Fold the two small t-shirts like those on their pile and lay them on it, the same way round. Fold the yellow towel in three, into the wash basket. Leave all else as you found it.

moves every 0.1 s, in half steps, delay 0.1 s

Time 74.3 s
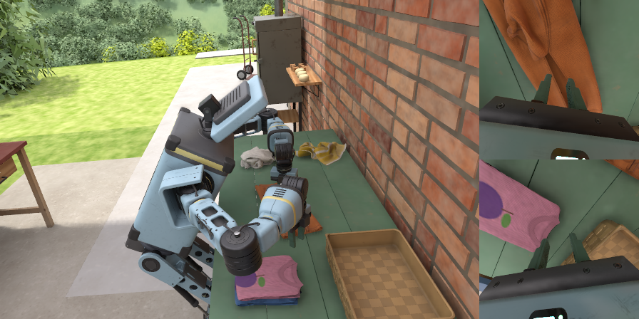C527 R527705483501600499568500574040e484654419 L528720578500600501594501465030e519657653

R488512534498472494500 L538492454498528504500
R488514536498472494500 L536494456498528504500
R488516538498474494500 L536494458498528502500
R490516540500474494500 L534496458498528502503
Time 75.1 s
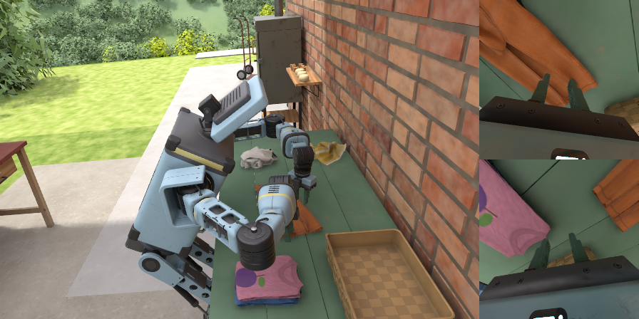C527 R522712499511599499533497594037e495656426 L543717559495600500570504428036e525658633

R500520546498472494500 L524502466498526502500
R498522548498472494500 L522506468496524502500
R500524552500472494500 L522512470494522502500
R502528554500472494500 L520518470494522504500
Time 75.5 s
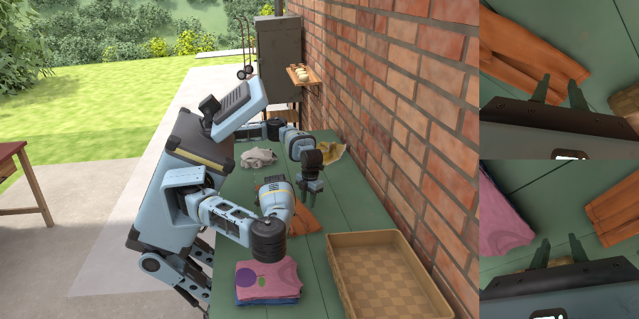C527 R522716509515599500513498599037e503657433 L549718552492600500554504416036e527658625

R502530556498472492500 L518522472496522504500
R502532558498472492500 L518528474496522502500
R504534560498474494500e540516552 L516534474496522502500
R504534560498474494500e538512554 L514534476496522502500
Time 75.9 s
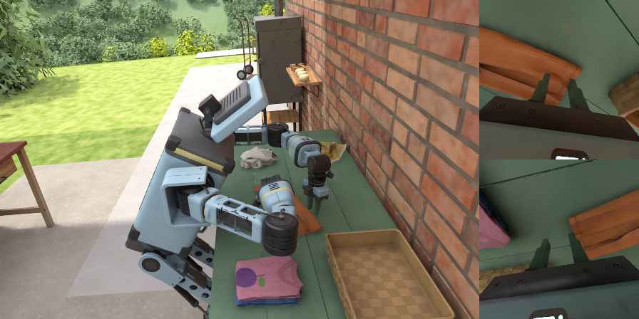C527 R522723521520598503492499600037e512661443 L553723546489599498539502408036e527662617

R504528550500478494500 L510530482496518502500
R502520536500484496500 L508522488496512502500
R502510520 L504510492498506502500
L500502498500502500500
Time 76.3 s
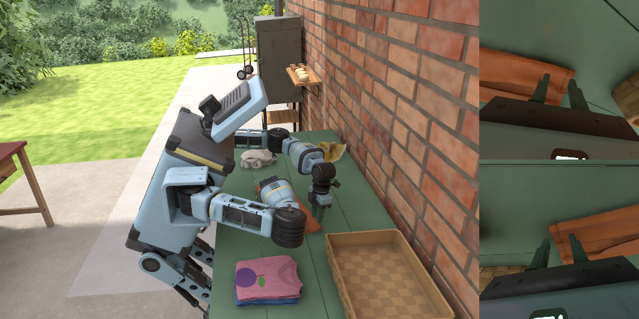C527 R523729532523597506476500597037e518664453 L555729542487599496526500404036e526667611

hold
hold
R498506502 L502508500
R498514504 L502514500
